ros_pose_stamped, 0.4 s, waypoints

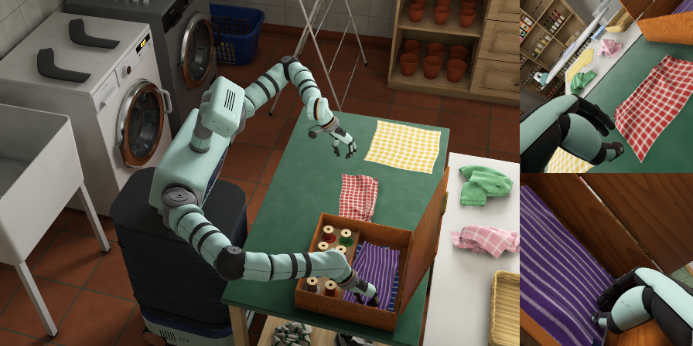R 720 -273 26, 2 1 -100, 100 0 2, 10, tips 13 28 104, 17 51 105, 3 51 105. L 539 246 122, 0 0 -100, -100 0 0, 19, tips 13 -23 104, 18 -55 105, 4 -56 105. Base. Camera 800 -1304 1550, -25 67 -69, 95 30 -5
right_pose: {position: {x: 0.7199, y: -0.2733, z: 0.0255}, orientation: {x: 0.708, y: 0.706, z: 0.011, w: 0.006}}
right_gripper: {position: 0.0102}
right_thumb: {thumb_x: 0.0129, thumb_y: 0.0282, thumb_z: 0.1044}
right_index: {index_x: 0.0173, index_y: 0.0509, index_z: 0.1050}
right_middle: {middle_x: 0.0032, middle_y: 0.0511, middle_z: 0.1049}
left_pose: {position: {x: 0.5387, y: 0.2463, z: 0.1221}, orientation: {x: -0.708, y: 0.707, z: -0.002, w: 0.000}}
left_gripper: {position: 0.0193}
left_thumb: {thumb_x: 0.0127, thumb_y: -0.0234, thumb_z: 0.1042}
left_index: {index_x: 0.0177, index_y: -0.0550, index_z: 0.1050}
left_middle: {middle_x: 0.0036, middle_y: -0.0555, middle_z: 0.1054}
base: {forward: 0.0000, left: 0.0000, turn_left: 0.000}

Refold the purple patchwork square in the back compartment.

right_pose: {position: {x: 0.7122, y: -0.2733, z: 0.0253}, orientation: {x: 0.708, y: 0.706, z: 0.011, w: 0.006}}
right_gripper: {position: 0.0107}
right_thumb: {thumb_x: 0.0123, thumb_y: 0.0279, thumb_z: 0.1040}
right_index: {index_x: 0.0173, index_y: 0.0510, index_z: 0.1050}
right_middle: {middle_x: 0.0032, middle_y: 0.0512, middle_z: 0.1049}
left_pose: {position: {x: 0.5388, y: 0.2462, z: 0.1220}, orientation: {x: -0.708, y: 0.707, z: -0.003, w: 0.000}}
left_gripper: {position: 0.0198}
left_thumb: {thumb_x: 0.0125, thumb_y: -0.0227, thumb_z: 0.1041}
left_middle: {middle_x: 0.0033, middle_y: -0.0562, middle_z: 0.1053}
base: {forward: 0.0000, left: 0.0002, turn_left: 0.000}
